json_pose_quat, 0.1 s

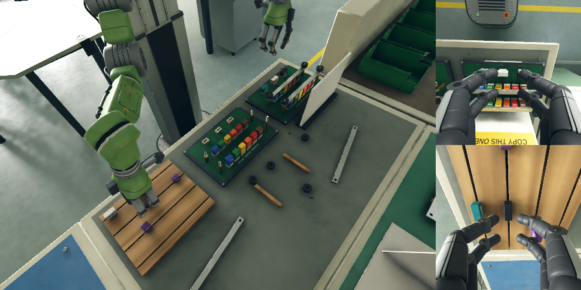R 465 -505 917, 0 -17 -98, 100 -1 0, 25, tips 18 -21 146, 18 20 146, -18 20 146, -18 -21 146. L 408 149 1013, 0 0 -100, 0 100 0, 32, tips 18 24 147, 18 -24 147, -18 -24 147, -18 24 147. Base. Camera 799 -498 1492, -43 37 -82, 72 69 -7
{"right": {"position": [0.465, -0.505, 0.917], "rotation": [0.061, 0.708, 0.701, -0.062], "gripper": 0.025, "thumb": [0.018, -0.021, 0.146], "index": [0.018, 0.020, 0.146], "middle": [-0.018, 0.020, 0.146], "ring": [-0.018, -0.021, 0.146]}, "left": {"position": [0.408, 0.149, 1.013], "rotation": [0.000, -0.002, -1.000, -0.001], "gripper": 0.032, "thumb": [0.018, 0.024, 0.147], "index": [0.018, -0.024, 0.147], "middle": [-0.018, -0.024, 0.147], "ring": [-0.018, 0.024, 0.147]}, "base": [0.000, 0.000, 0.000]}

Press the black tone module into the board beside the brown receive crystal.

{"right": {"position": [0.465, -0.505, 0.906], "gripper": 0.017, "thumb": [0.018, -0.017, 0.146], "index": [0.018, 0.015, 0.146], "middle": [-0.018, 0.016, 0.146], "ring": [-0.018, -0.017, 0.146]}, "left": {"gripper": 0.031, "thumb": [0.018, 0.024, 0.146], "index": [0.018, -0.024, 0.146], "middle": [-0.018, -0.024, 0.146], "ring": [-0.018, 0.024, 0.146]}}
